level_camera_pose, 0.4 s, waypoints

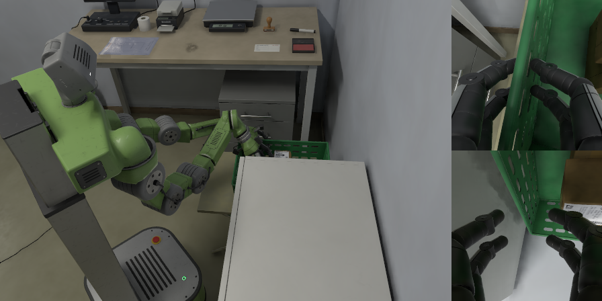R 104 1091 1052, 57 75 -33, 29 20 94, 50, tips 18 -33 147, 18 33 147, -18 33 147, -18 -33 147. L 115 1204 1302, 64 75 17, 3 20 -98, 7, tips 18 11 147, 18 -12 147, -18 -12 147, -18 13 147. Camera 1746, -4 68 73, 100 7 0
R526773513557575467529520594050t500500500i500500500m500500500r500500500 L529801575564575517503520402007t500500500i500500500m500500500r500500500

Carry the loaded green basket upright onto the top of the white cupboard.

L529801575564575517503520402000t500484492i500522490m500522490r500478490
